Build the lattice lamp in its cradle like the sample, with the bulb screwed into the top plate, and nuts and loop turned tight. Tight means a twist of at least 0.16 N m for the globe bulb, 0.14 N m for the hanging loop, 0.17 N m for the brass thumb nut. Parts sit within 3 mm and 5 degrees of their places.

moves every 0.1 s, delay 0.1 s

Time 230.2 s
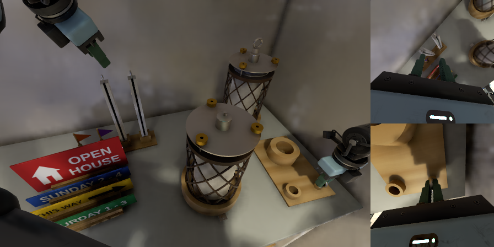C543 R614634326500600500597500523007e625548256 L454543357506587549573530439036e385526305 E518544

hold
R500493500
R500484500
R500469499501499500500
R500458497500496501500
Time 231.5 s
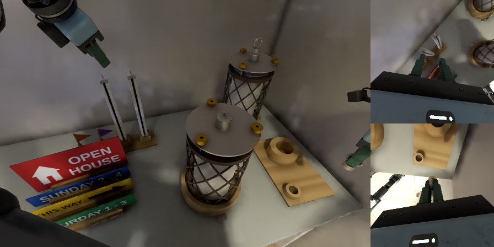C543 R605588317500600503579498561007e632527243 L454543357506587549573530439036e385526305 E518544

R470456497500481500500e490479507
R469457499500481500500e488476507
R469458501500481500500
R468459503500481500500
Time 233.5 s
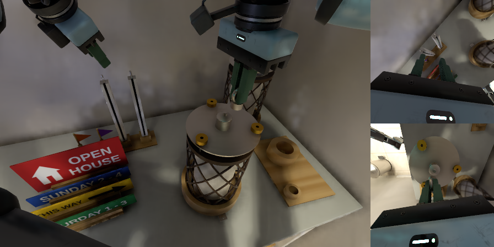C543 R528550326500600500453500588007e586509276 L454543357506587549573530439036e385526305 E518544

R492496500e493498501
hold
hold
hold
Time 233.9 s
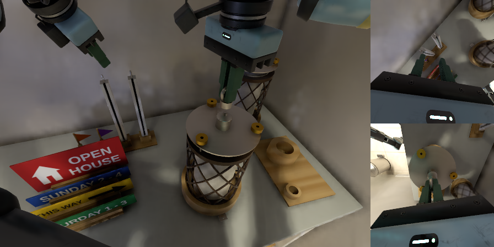C543 R524549326500600500450500587007e582507277 L454543357506587549573530439036e385526305 E518544

R501505499500500501500
R503510499
R503511500
R501510500
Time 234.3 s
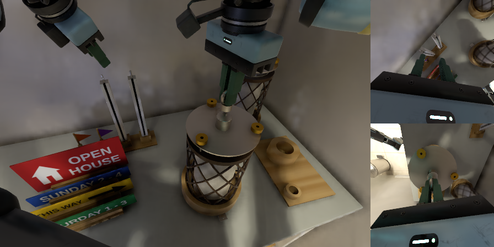C543 R525551326499600500450500587007e583509277 L454543357506587549573530439036e385526305 E518544

R500508500
R500505500501504500500
R500506500500523500500
R500506500499544500500
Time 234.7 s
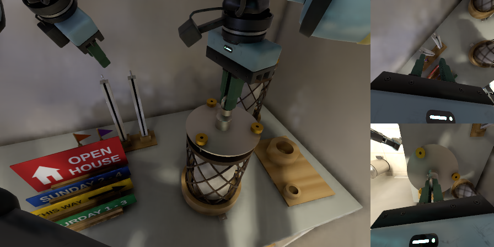C543 R525553326499600501456498590007e585509277 L454543357506587550573530439036e385527305 E518544

R500506500499554500500
R501505499498555499500e496489496
R501503499499556499500e496488495
R502503499499556499500
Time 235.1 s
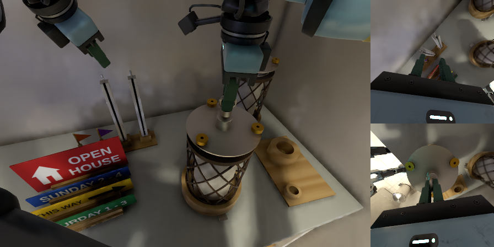C543 R525554326499600501523500597007e584506275 L454543357506587549573530439036e385526305 E518544

R502503498499555500500
R502503498499555500500e497487494
R501503498498556500500
R501503498498556500500
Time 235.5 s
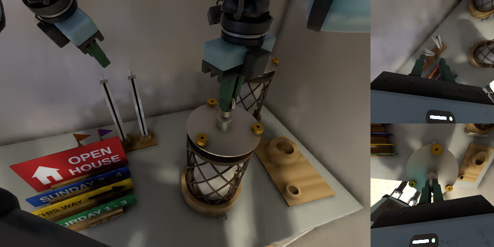C543 R525554326499600502588500548007e582501273 L454543357506587549573530439036e385526305 E518544

R501503498498556500500
R501503498498556500500e492487493
R501503498498556500500
R501503498498554500500
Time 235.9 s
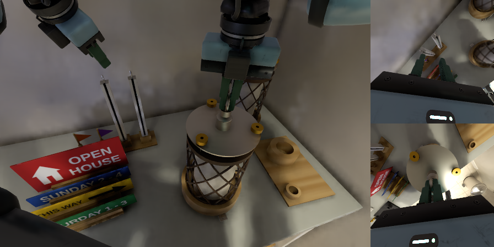C543 R525554327499600502594501467007e579496271 L454543357506587549573530439036e385527305 E518544

R501503498499544500500
R501503498499532500500
R501503498499517500500
R501503498499506500500
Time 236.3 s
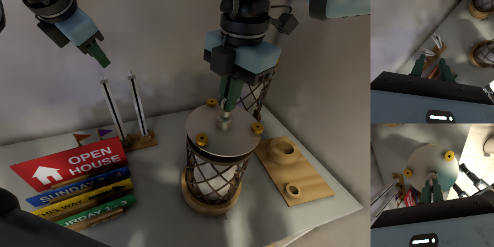C543 R525554326500600501554501416007e576491268 L454543357506587549573530439036e385526305 E518544

hold
hold
R501503498499477501540
R501503498499453501500e509510506
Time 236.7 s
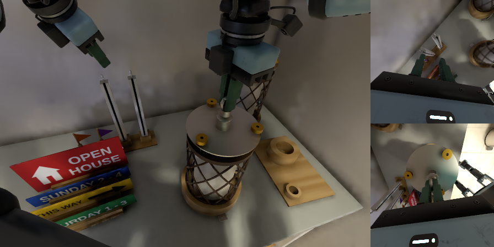C543 R525554326500600501550501413007e576491268 L454543357506587549573530439036e385526305 E518544

R501503499500445500500
R499500500501444500500
R499500500500445500500
R500499500500445500500
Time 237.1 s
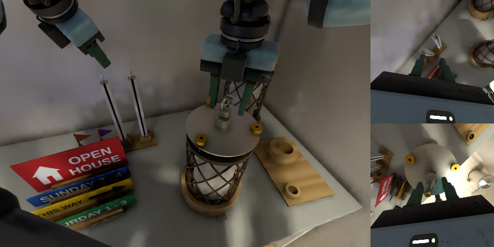C543 R525555326499600501598501482047e580498272 L454543358506587549573530439036e385527305 E518544

R500499500500445500500
R500500501501445501500e505510504
R500500501501445501500
R500499500500445500500
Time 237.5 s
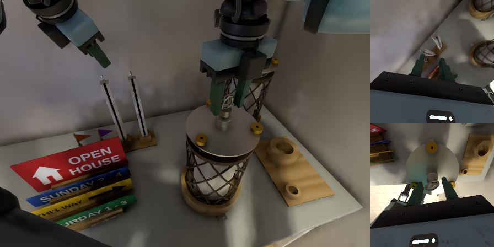C543 R525555326499600500585501552047e582502274 L454543357506587549573530439036e385526305 E518544

R500499500500445500500
R500501500501445500500
R500501500501445500500e503508503
R500500500500446500460
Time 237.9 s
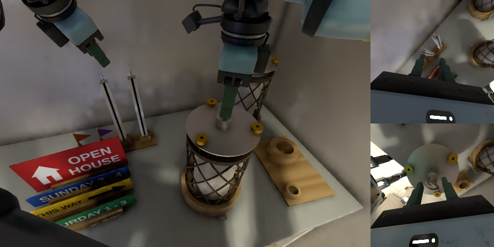C543 R525554326499600501518499598047e584507276 L454543357506587549573530439036e385526305 E518544

R500500500500456500460
R500500500500473500460
R500500500500507500467
R500500500500539500500
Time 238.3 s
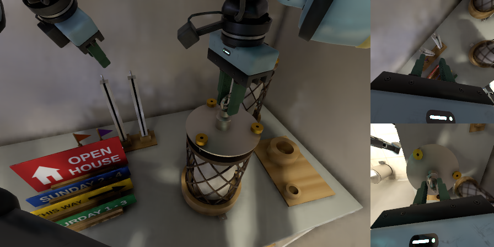C543 R525555326499600500456499590019e585510277 L454543357506587549573530439036e385526305 E518544

R500501498499553500500
R500501499499555500500e497486494
R500501499499556500500
R500501499499556500500
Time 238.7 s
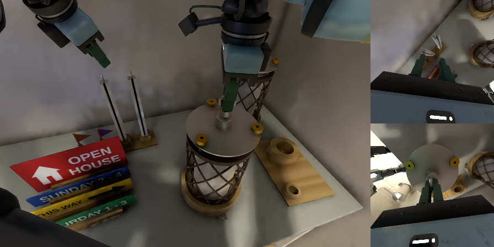C543 R525555326499600501523500597007e584506276 L454543357506587549573530439036e385526305 E518544

R500501499499556500500
R500501499499556500500
R501501499499555500500
R501501499499555500500e494487494
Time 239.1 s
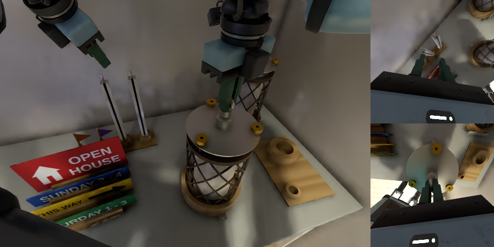C543 R525555326499600501588500547007e582502274 L454543357506587549573530439036e385527305 E518544

R501501499498555500500
R501502499498555500500
R501502499499555500500
R502502499499553500500e491487493
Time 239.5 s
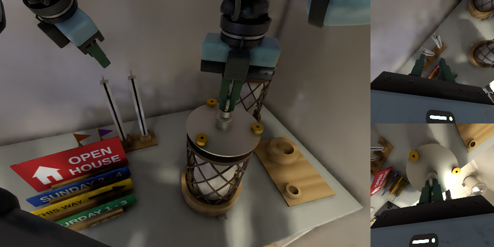C543 R525555326499600501594501466007e580496271 L454543357506587549573530439036e385527305 E518544

R502502499499544500500
R502502499499528500540
R502502499499494500500
R502502499499462500500
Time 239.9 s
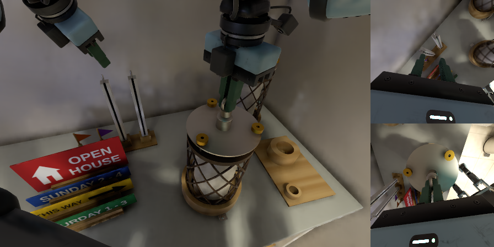C543 R525554326500600501556501417007e576492268 L454543357506587549573530439036e385526305 E518544

R500501501500447501500
R499499501501444501500e508511506
R500499500501445500500
R500499499501445500500
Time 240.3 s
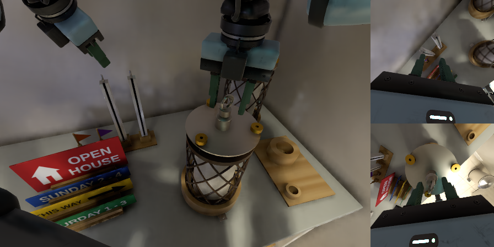C543 R525555326499600500596501472047e580497271 L454543357506587549573530439036e385526305 E518544

R500500500500445500500
R500500501500445500500
R500500501500444500500e504510504
R500500500501445500500
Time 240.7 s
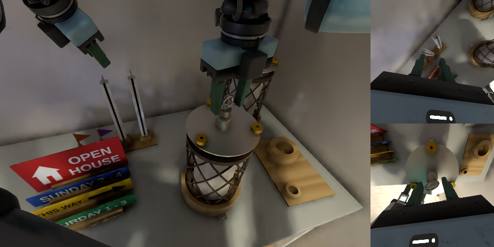C543 R525555326499600500585500552047e582503274 L454543357506587549573530439036e385526305 E518544

R500500500501445500500
R500500500500445500500
R500500500500445500500
R499500500500447500460
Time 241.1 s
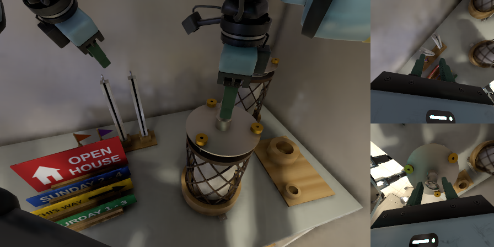C543 R525555326499600501518499598047e584507276 L454543357506587549573530439036e385526305 E518544

R500500500500456500460e502505501
R500501500500473500460
R500500500500507500471
R500500500500538500500
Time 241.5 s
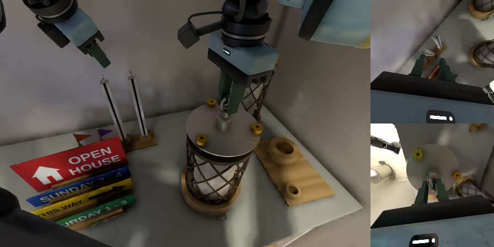C543 R525555326499600501458499591009e584510277 L454543357506587549573530439036e385527305 E518544

R500501499499553500500
R500501498499556500500
R500501499499556500500e497488495
R500501499499556500500
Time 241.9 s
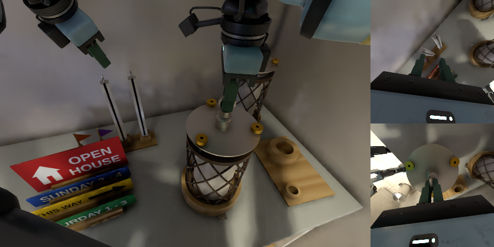C543 R525555326499600501523500597007e584508276 L454543357506587549573530439036e385527305 E518544

R500501499499556500500
R500501499499555500500
R500501499499555500500e495487494
R501501499499555500500
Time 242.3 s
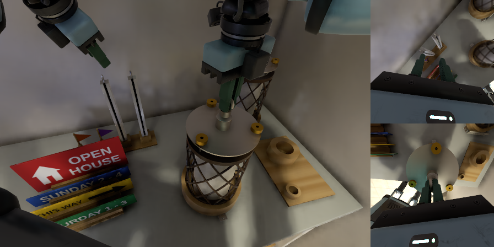C543 R525555326499600501588500547007e583502274 L454543357506587549573530439036e385526305 E518544

R501501499499555500500
R501501499498555500500
R501501499498555500500e491487493
R501501500499553500500
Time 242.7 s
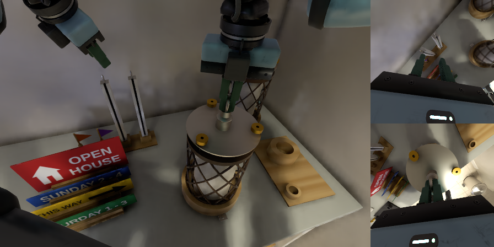C543 R525555326499600501594501466007e580497271 L454543358506587549573530439036e385527305 E518544

R502501499499544500500
R502501499499532500500
R502501499499517500500
hold
